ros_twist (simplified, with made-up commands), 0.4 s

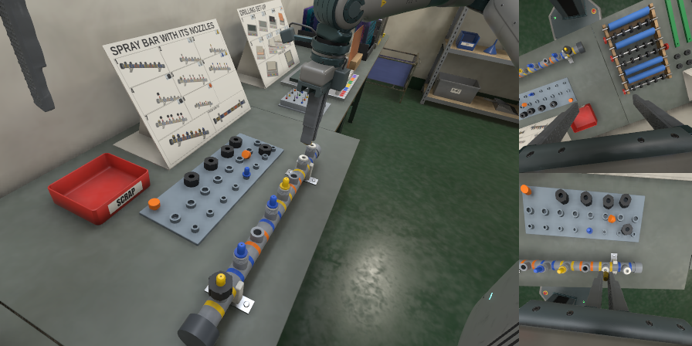R 489 -288 141, 0 0 -100, 11 -99 0, 12. L 594 221 319, 0 0 -100, 0 100 0, 128. Base. Camera 243 244 470, 45 -65 -61, -77 -63 10

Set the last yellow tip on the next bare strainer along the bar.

right_twist: {linear: {x: 0.000, y: -0.001, z: -0.066}, angular: {x: 0.00, y: 0.00, z: 0.00}}
right_gripper: {position: 0.000}
left_twist: {linear: {x: 0.000, y: 0.000, z: 0.000}, angular: {x: 0.00, y: 0.00, z: 0.00}}
left_gripper: {position: 0.128}
cmd_vel: {linear: {x: 0.000, y: 0.000}, angular: {z: 0.000}}
